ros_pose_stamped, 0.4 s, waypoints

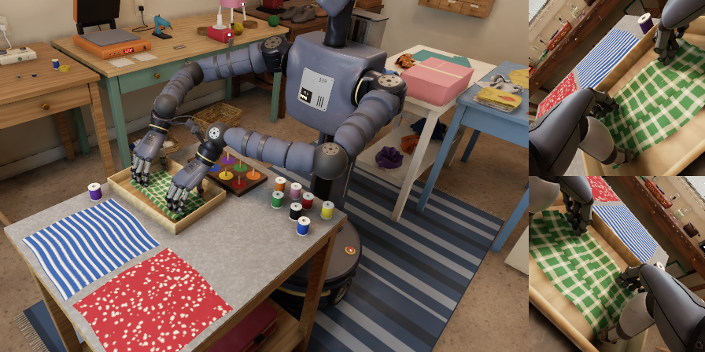R 617 -214 799, 2 1 -100, 94 34 2, 84, tips 15 -4 124, 21 95 125, 4 94 125, -13 95 122, -27 93 108. L 615 -51 800, 1 0 -100, -99 11 -1, 74, tips 15 -3 124, 21 -90 125, 4 -93 125, -13 -90 122, -28 -93 108. Base. Camera 1101 669 1525, -61 -53 -59, -69 72 7
right_pose: {position: {x: 0.6174, y: -0.2143, z: 0.7994}, orientation: {x: 0.574, y: 0.819, z: 0.009, w: 0.006}}
right_gripper: {position: 0.0836}
right_thumb: {thumb_x: 0.0153, thumb_y: -0.0039, thumb_z: 0.1243}
right_index: {index_x: 0.0214, index_y: 0.0953, index_z: 0.1252}
right_middle: {middle_x: 0.0042, middle_y: 0.0941, middle_z: 0.1253}
right_ring: {ring_x: -0.0126, ring_y: 0.0954, ring_z: 0.1218}
right_little: {little_x: -0.0272, little_y: 0.0929, little_z: 0.1078}
left_pose: {position: {x: 0.6154, y: -0.0506, z: 0.7995}, orientation: {x: -0.668, y: 0.744, z: -0.005, w: 0.005}}
left_gripper: {position: 0.0737}
left_thumb: {thumb_x: 0.0146, thumb_y: -0.0029, thumb_z: 0.1244}
left_index: {index_x: 0.0210, index_y: -0.0901, index_z: 0.1255}
left_middle: {middle_x: 0.0044, middle_y: -0.0932, middle_z: 0.1251}
left_ring: {ring_x: -0.0130, ring_y: -0.0901, ring_z: 0.1216}
left_little: {little_x: -0.0276, little_y: -0.0925, little_z: 0.1080}
base: {forward: 0.0000, left: 0.0000, turn_left: 0.000}

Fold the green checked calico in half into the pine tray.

right_pose: {position: {x: 0.6224, y: -0.2127, z: 0.7963}, orientation: {x: 0.574, y: 0.819, z: 0.010, w: 0.006}}
right_gripper: {position: 0.0957}
right_thumb: {thumb_x: 0.0161, thumb_y: -0.0113, thumb_z: 0.1234}
right_index: {index_x: 0.0214, index_y: 0.0994, index_z: 0.1251}
right_middle: {middle_x: 0.0042, middle_y: 0.1035, middle_z: 0.1253}
right_ring: {ring_x: -0.0126, ring_y: 0.1003, ring_z: 0.1218}
right_little: {little_x: -0.0283, little_y: 0.1000, little_z: 0.1044}
left_pose: {position: {x: 0.6205, y: -0.0504, z: 0.7943}, orientation: {x: -0.668, y: 0.744, z: -0.005, w: 0.005}}
left_gripper: {position: 0.0915}
left_thumb: {thumb_x: 0.0156, thumb_y: 0.0087, thumb_z: 0.1235}
left_index: {index_x: 0.0210, index_y: -0.0950, index_z: 0.1255}
left_middle: {middle_x: 0.0045, middle_y: -0.1007, middle_z: 0.1251}
left_ring: {ring_x: -0.0120, ring_y: -0.0962, ring_z: 0.1217}
left_little: {little_x: -0.0276, little_y: -0.0969, little_z: 0.1059}
base: {forward: -0.0001, left: 0.0000, turn_left: 0.000}
